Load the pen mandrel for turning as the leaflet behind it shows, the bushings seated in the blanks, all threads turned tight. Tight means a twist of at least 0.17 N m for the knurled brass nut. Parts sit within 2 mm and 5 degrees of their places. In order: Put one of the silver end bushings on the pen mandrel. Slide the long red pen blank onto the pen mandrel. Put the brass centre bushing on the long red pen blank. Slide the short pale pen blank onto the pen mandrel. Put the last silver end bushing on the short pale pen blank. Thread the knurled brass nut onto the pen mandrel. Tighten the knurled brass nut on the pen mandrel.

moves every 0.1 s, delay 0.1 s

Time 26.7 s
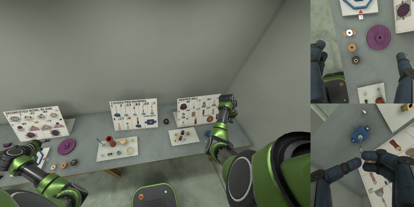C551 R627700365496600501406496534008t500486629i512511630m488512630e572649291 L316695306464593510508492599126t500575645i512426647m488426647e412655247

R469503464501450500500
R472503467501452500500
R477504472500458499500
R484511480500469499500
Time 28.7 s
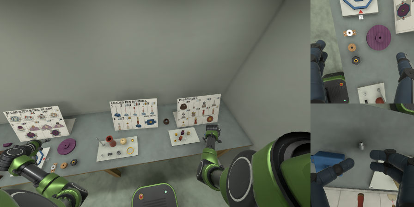C551 R613747350496600499409496459025t500478629i512520630m488520631e563658272 L316695307464593510508492599126t500575645i512426647m488426647e412655247

hold
hold
R501509499
R501520499
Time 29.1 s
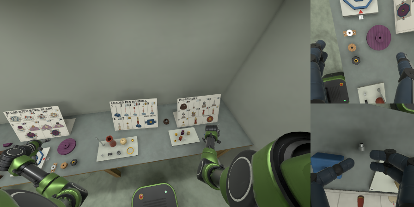C551 R613748350497600499409496459025t500478629i512520630m488520631e563658273 L316695307464593510508492599126t500575645i512426647m488426647e412655247

R501527500
R501529500
R501525500
R501521499
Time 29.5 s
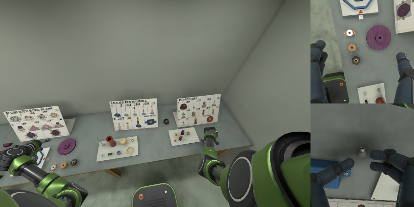C551 R614757350497600498409496459025t500478629i512520630m488520631e566656278 L316695307464593510508492599126t500575645i512426647m488426647e412655247

R500516499
R500513498
hold
R500503499
